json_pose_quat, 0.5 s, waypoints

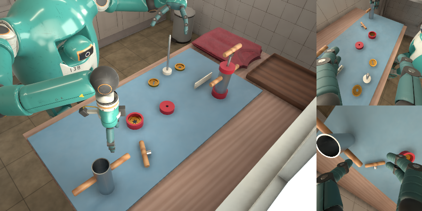R 534 -230 1042, -1 -1 -100, -64 77 0, 76, tips 0 -47 146, 12 46 146, -12 46 147. L 404 293 1149, 22 -78 -59, -96 -28 1, 126, tips 0 75 145, 12 -74 147, -12 -74 147. Base. Camera 893 -536 1683, -36 57 -73, 82 57 4
{"right": {"position": [0.534, -0.230, 1.042], "rotation": [0.004, 0.342, -0.940, 0.004], "gripper": 0.076, "thumb": [0.000, -0.047, 0.146], "index": [0.012, 0.046, 0.146], "middle": [-0.012, 0.046, 0.147]}, "left": {"position": [0.404, 0.293, 1.149], "rotation": [0.276, 0.715, -0.532, 0.359], "gripper": 0.126, "thumb": [0.000, 0.075, 0.145], "index": [0.012, -0.074, 0.147], "middle": [-0.012, -0.074, 0.147]}, "base": [0.000, 0.000, 0.000]}

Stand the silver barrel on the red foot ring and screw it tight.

{"right": {"position": [0.564, -0.317, 1.078], "rotation": [0.010, 0.639, -0.769, 0.003], "index": [0.012, 0.047, 0.146]}, "left": {"position": [0.404, 0.293, 1.148]}}
